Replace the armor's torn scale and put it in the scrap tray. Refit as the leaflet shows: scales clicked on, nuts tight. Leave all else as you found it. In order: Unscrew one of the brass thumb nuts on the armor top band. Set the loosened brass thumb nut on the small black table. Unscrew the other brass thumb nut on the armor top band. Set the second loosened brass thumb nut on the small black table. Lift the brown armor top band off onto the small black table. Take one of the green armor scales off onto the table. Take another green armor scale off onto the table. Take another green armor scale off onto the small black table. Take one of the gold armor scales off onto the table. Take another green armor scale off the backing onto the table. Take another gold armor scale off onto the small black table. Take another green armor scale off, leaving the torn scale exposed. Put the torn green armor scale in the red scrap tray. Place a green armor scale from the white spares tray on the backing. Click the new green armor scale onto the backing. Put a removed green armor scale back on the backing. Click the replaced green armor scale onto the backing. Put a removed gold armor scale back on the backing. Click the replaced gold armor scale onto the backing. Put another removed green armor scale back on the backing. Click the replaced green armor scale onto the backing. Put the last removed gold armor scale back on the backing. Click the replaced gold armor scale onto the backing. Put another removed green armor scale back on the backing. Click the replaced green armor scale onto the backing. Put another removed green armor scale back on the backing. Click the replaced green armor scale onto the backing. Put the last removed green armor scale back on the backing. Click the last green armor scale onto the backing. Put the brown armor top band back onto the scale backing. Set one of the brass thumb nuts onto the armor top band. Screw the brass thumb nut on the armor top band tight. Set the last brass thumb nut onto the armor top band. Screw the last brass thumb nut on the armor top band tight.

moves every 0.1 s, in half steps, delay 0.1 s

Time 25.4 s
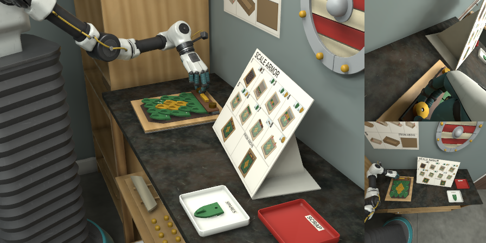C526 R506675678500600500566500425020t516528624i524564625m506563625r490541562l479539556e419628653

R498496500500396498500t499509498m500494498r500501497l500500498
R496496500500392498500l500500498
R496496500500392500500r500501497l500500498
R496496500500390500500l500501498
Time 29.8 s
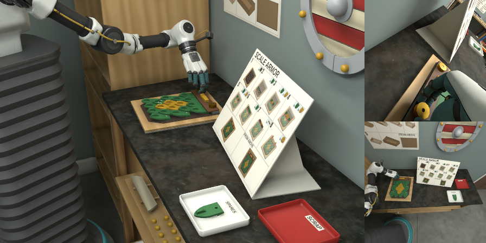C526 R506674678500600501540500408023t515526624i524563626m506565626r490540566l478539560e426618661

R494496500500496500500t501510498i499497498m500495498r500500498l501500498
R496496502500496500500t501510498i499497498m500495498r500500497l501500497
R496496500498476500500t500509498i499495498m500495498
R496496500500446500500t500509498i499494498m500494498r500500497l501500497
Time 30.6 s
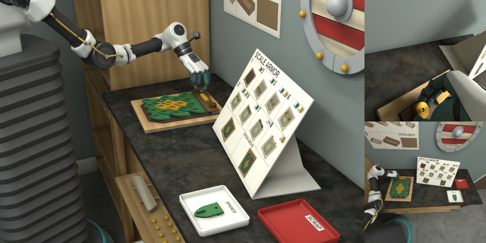C526 R506674678500600500579500439020t516528624i524563626m506564626r490540561l479539555e417630651

R498498500500390500500r500501497l500501498
R498496498500390498500l500501498
R496496498502392498500r500501498
R496496498500394500500
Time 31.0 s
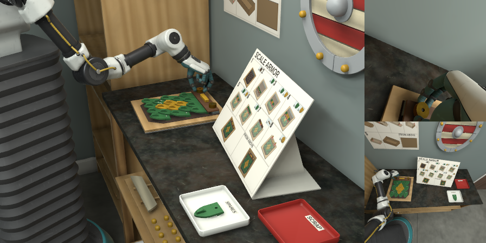C526 R506675678500600500599500510020t516528624i524563625m506564625r490540558l478540553e414637633

R498496500500394500500t498509498r500501499l500501499
R498496500502396500500
R498496498502400500500
R498496498502400500500r500502499
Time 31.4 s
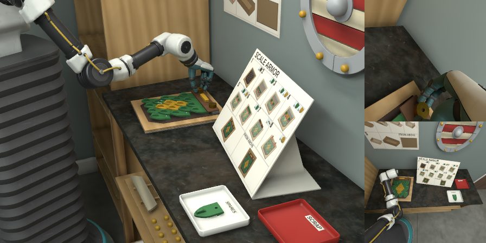C526 R506675679501600500560500580020t515528624i524562625m506564625r490541557l478541551e425631619

R498496498500402502500
R498496498500408502500
R498496498500424502500
R500496498502434500500
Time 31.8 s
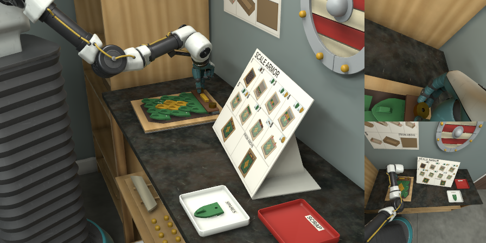C526 R506675679501600500499500600020t515528624i524562625m506564625r490543556l478541551e436621626

R498496498500440500500t499508498i499496499m500495498
R498496498500460500500t499503499i500498499m500498499
Rt500499500i500501500m500501500
R498496498500516502500t499497500i500503500m500503500
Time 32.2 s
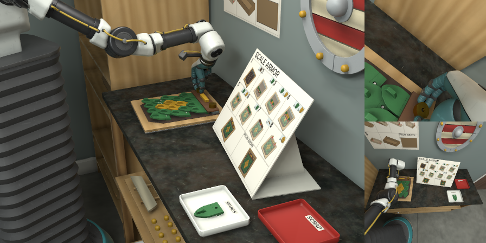C526 R506675679501600500466500594020t516528624i524563625m506564625r490543556l478541551e442613635

R498496498500542502500t499496500i500504500m500505500
R496496496500556500500
R494494500500560500500t500499500i500502500
R494496500500574500500
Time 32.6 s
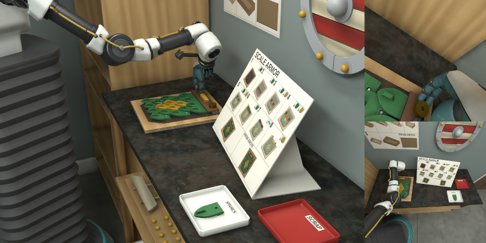C526 R506675678500600500493500600029t515524624i525567625m506569625r490543556l478541551e436622625

R496496502500588500500i500501500m500501500r500499501l500499501
R496498502502594500500i499502500r500499502l500499504
R498496502502596500500r500498506l500499503
R498498502500598500500t500499500r500499504l501499506
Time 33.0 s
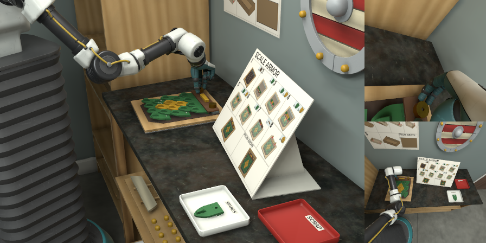C526 R506674678500600500543500590030t515524624i524569625m506570625r490542557l478541552e427630619

R498498502500602500500r500497504l501499504
R498498502500604498500r500498503l501499504
R496498500498610500500r500499503l500500502
R498498500498612500500
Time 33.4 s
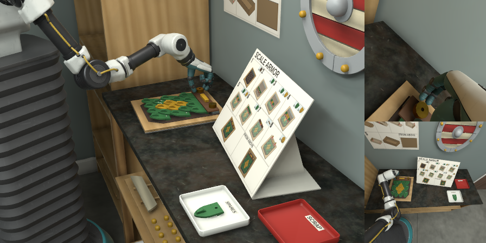C526 R506674678500600501591499540031t515524624i523570625m506570625r490539562l479539558e416637625

R498498502498612500500r500500502l500500501
R498498502498612500500r500500502
R498498502498610502500r500501501
R498496500498606502500t500504500i500496500m500495500r500501501
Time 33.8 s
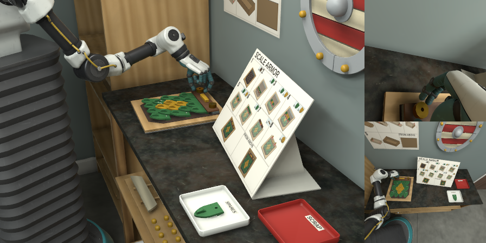C526 R506674678501600502589500455031t515523624i523570625m506570625r490539565l478539560e416632648

R496496500498594502500
R496496502498584502500t500504500i500496500m500495500
R496494500498560502500t500499500i500496500m500495500
Ri500496500m500495500
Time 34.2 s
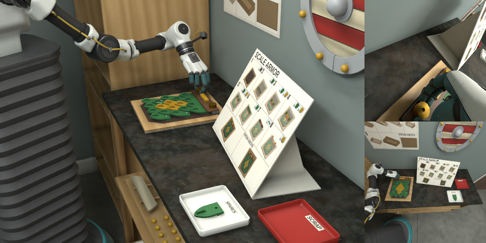C526 R506675679501600501545501411024t515526624i523566625m506565625r490540566l479539560e425619661

Ri500496500m500500499
R494496500500496500500i500496500m500501499
Rt500501500i500500499m500498499
R496496500500496500500t500506499i500498499m500495499r500500499l500500499
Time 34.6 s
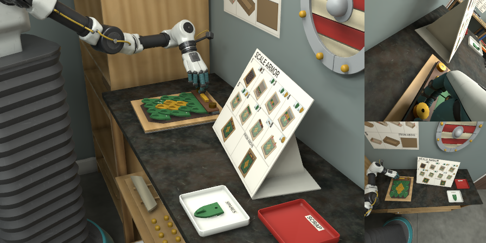C526 R506674678500600501541500409024t515525624i524562626m507565625r490540566l479539560e425618661

R498496502500476500500t500507499m500494499r500500497l501500497
R498496500500446500500t500505499m500496499
R496496500500422498500t500505499m500495499r500500497
R496496500500408498500t500506499i499496499r500500497l500500498
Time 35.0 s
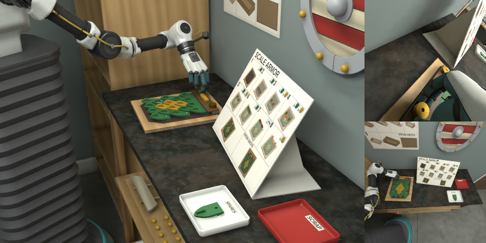C526 R506674678500600501556501417021t515527624i524563625m507563625r491540564l479539557e422623657

R496498500500398498500t500508498m499494498l500500498
R498498500500394500500t500509498i499495499r500500497l500500498
R496498500500390500500t500510497i499494498m499493497r499500497l501501498
R496496500500392500500t499509498l501501498
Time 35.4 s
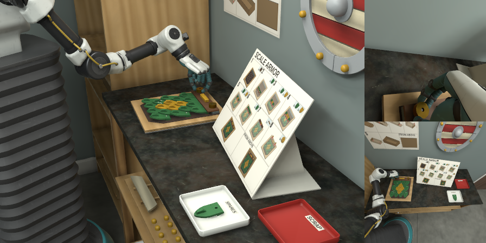C526 R506674678500600500598500481020t516527624i524563625m506562625r491540560l479539555e414637638

R496498500500392498500r500501498l500501498
R496498500500392500500r500501498l500501498
R496496500502394500500
R496496498502396502500
